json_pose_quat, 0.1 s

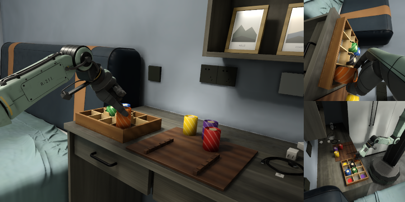R 632 -154 106, 35 -60 -72, 87 50 0, 32, tips 20 21 149, 20 90 150, 8 54 76, -14 52 68. Camera -85 -465 311, 94 27 -21, 29 -96 6
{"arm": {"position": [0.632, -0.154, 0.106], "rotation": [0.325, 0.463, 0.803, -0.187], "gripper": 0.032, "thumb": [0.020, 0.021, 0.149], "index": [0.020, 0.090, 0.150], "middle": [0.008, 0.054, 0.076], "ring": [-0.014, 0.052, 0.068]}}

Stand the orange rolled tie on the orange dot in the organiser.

{"arm": {"position": [0.632, -0.154, 0.082], "rotation": [0.326, 0.463, 0.803, -0.187], "gripper": 0.017, "thumb": [0.020, 0.031, 0.148], "index": [0.021, 0.080, 0.149], "middle": [0.008, 0.053, 0.076]}}
